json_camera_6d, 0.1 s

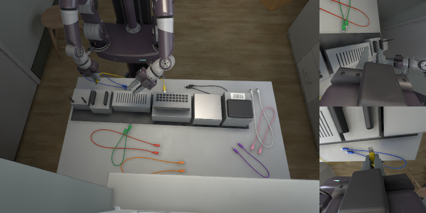R -350 -157 1206, 21 47 86, -98 8 20, 13. L -134 -79 1048, -74 52 42, -67 -59 -45, 25. Base. Camera 1139, -2 -41 -91
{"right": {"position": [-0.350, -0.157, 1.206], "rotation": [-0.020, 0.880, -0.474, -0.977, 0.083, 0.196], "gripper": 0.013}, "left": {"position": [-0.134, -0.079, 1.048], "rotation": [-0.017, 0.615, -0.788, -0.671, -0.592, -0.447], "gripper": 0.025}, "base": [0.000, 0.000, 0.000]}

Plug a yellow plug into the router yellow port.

{"right": {"position": [-0.389, -0.156, 1.231], "rotation": [-0.047, 0.905, -0.423, -0.997, -0.014, 0.081], "gripper": 0.000}, "left": {"position": [-0.134, -0.079, 1.048], "rotation": [-0.017, 0.615, -0.788, -0.671, -0.591, -0.447], "gripper": 0.025}, "base": [0.000, 0.000, 0.000]}
